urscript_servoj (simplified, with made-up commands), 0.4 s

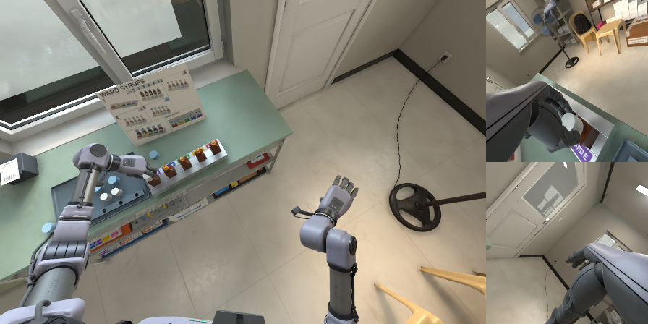R joints -26 7 135 139 58 -140, 390 -304 244, 37 -38 -85, 75 -42 52, 96, tips 15 -12 123, 26 105 124, 5 106 125, -16 106 122, -40 102 103. L joints 8 40 77 77 -86 -88, 412 453 132, 1 0 -100, -22 98 0, 33, tips 18 -23 125, 23 -71 126, 5 -70 126, -12 -41 57, -28 -39 52. Torso joints 609. Base. Camera 216 6 916, 36 4 -93, 10 -99 0
right: servoj([-0.4479, 0.1261, 2.3530, 2.4306, 1.0056, -2.4361])
right: rq_move(0)
right: set_thumb([0.015, -0.012, 0.123])
right: set_index([0.026, 0.105, 0.124])
right: set_middle([0.005, 0.106, 0.125])
right: set_ring([-0.016, 0.106, 0.122])
right: set_little([-0.040, 0.102, 0.103])
left: servoj([0.1465, 0.7037, 1.3473, 1.3438, -1.5002, -1.5310])
left: rq_move(167)
left: set_thumb([0.018, -0.023, 0.125])
left: set_index([0.023, -0.071, 0.126])
left: set_middle([0.005, -0.070, 0.126])
left: set_ring([-0.012, -0.041, 0.057])
left: set_little([-0.028, -0.039, 0.052])
set_torso([0.609])
set_base([0.000, 0.000, 0.0000])

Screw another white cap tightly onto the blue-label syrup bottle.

right: servoj([-0.4481, 0.1238, 2.3526, 2.4298, 1.0042, -2.4370])
left: servoj([0.1375, 0.7205, 1.3760, 1.3594, -1.5032, -1.5091])
left: rq_move(147)
left: set_thumb([0.015, -0.018, 0.125])
left: set_index([0.023, -0.076, 0.125])
left: set_middle([0.005, -0.077, 0.125])
left: set_ring([-0.011, -0.040, 0.065])
left: set_little([-0.027, -0.038, 0.058])
